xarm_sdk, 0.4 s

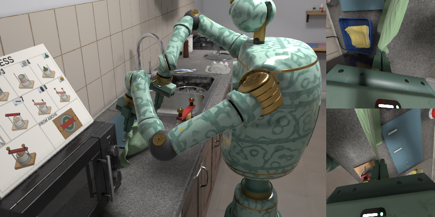R 434 -116 197, 27 -8 -96, 91 -30 28, 2. L 506 93 183, 29 -8 -95, -91 29 -30, 2. Base. Camera 128 1126 726, 20 -90 -39, -98 -21 -4
right.set_servo_cartesian([434.5, -116.4, 197.3, 163.8, -0.3, 71.6])
right.set_gripper_position(14)
left.set_servo_cartesian([506.4, 92.8, 183.3, -162.7, 0.3, -107.6])
left.set_gripper_position(14)
base.move(0.0, 0.0, 0.0)

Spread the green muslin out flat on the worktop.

right.set_servo_cartesian([411.5, -109.0, 179.2, 165.1, -0.4, 71.6])
right.set_gripper_position(0)
left.set_servo_cartesian([487.2, 100.1, 165.2, -164.3, 0.4, -107.7])
left.set_gripper_position(0)
base.move(0.0, -0.1, 0.0)
